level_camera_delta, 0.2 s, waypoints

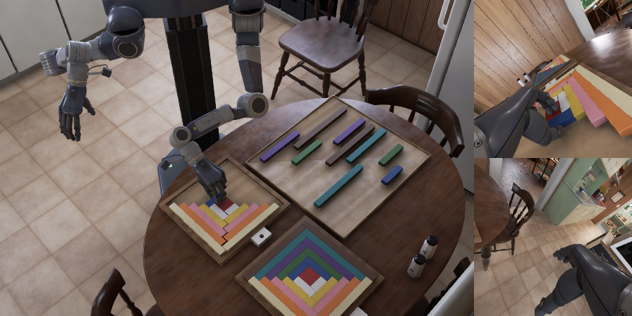R -556 1170 1153, 0 100 0, -28 0 -96, 96, tips 15 -12 123, 21 106 124, 4 106 125, -13 107 122, -28 104 102. L -141 1401 1012, 23 94 -26, -66 34 67, 30, tips 15 -24 124, 24 -69 126, 7 -69 125, -10 -41 65, -22 -40 58. Base. Camera 1434, -4 76 65, 100 5 0

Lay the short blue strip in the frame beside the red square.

R500500500 L499493502500500500501t500501500i500499499m500498500r500501501l501500501 B500500500
